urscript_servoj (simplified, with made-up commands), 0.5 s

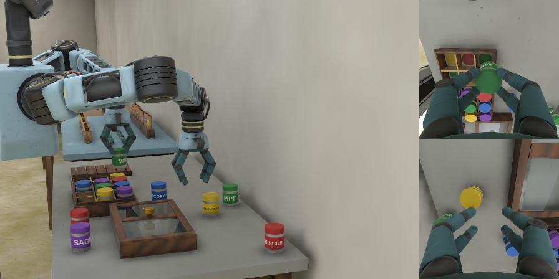R joints 109 49 -117 107 99 -74 -114, 458 -205 106, 0 0 -100, -98 21 0, 42, tips 19 -29 131, 19 29 131, -19 30 131, -19 -29 131. L joints 116 44 -113 129 -79 75 68, 351 122 140, 1 -1 -100, 98 -21 1, 24, tips 19 19 130, 19 -22 131, -19 -22 130, -19 20 130. Torso joints 683. Base. Camera -191 -1530 502, 46 87 -19, 88 -47 -1
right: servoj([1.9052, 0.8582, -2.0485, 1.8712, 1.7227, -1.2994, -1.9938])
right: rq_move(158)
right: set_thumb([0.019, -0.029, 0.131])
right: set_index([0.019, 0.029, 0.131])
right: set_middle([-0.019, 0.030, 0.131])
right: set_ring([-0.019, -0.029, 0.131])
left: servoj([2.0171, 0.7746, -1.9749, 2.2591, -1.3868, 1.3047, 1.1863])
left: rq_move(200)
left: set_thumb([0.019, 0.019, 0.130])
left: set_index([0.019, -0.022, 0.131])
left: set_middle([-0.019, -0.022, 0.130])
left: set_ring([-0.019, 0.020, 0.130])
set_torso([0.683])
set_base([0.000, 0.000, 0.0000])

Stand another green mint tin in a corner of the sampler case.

right: servoj([1.8644, 0.8567, -2.0831, 1.7203, 1.7167, -1.2637, -2.1397])
right: rq_move(159)
right: set_thumb([0.019, -0.030, 0.131])
right: set_ring([-0.019, -0.030, 0.131])
left: servoj([2.0173, 0.8134, -1.9959, 2.3071, -1.4054, 1.3036, 1.1957])
left: rq_move(234)
left: set_thumb([0.018, 0.009, 0.127])
left: set_index([0.019, -0.004, 0.125])
left: set_middle([-0.019, -0.005, 0.124])
left: set_ring([-0.019, 0.002, 0.125])
set_torso([0.682])
